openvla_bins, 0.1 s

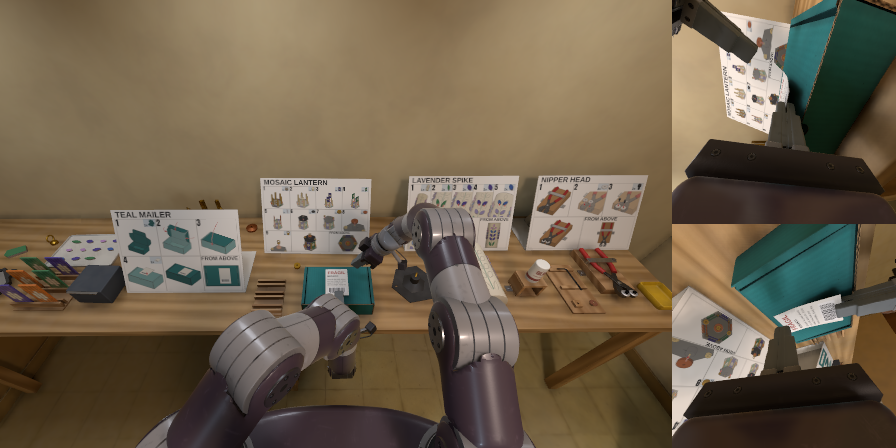R 68 130 907, -50 50 70, -31 65 -69, 0. L 10 230 883, -2 -56 83, -1 83 56, 0. Base. Camera 864, 0 -72 -70

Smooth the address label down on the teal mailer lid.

114 132 134 128 127 128 0 129 128 126 128 129 129 0 128 128 128
